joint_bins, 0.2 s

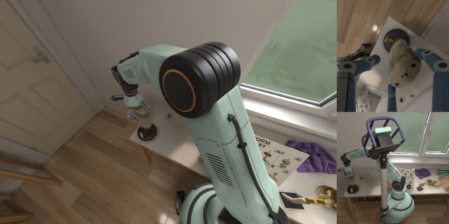R joints -36 32 83 -4 60 69, 456 333 279, 1 1 -100, 86 -51 0, 83, tips 0 -36 147, 50 26 149, -50 26 149. Torso joints 304. Base. Camera 45 202 790, 61 -6 -79, -10 -99 0

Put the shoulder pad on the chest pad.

128 132 131 128 121 128 123 128 128 128 128 128 128 128 128 128 128 128 128 128
